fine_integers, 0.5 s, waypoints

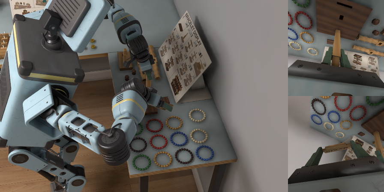R 493 -244 235, 63 7 -77, -51 79 -34, 89. L 521 11 171, 26 -3 -97, 11 99 0, 24. Base. Camera 92 -1253 1481, 21 64 -74, 96 -29 1
49270,-24358,23542,-8286,23221,-2004,8880,52057,1055,17134,1553,28777,-204,2360,0,0,0

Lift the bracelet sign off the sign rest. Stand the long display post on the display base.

49272,-24355,23544,-8287,23220,-2004,8015,52061,1053,18530,1554,28781,-216,4024,-3,-6,-1
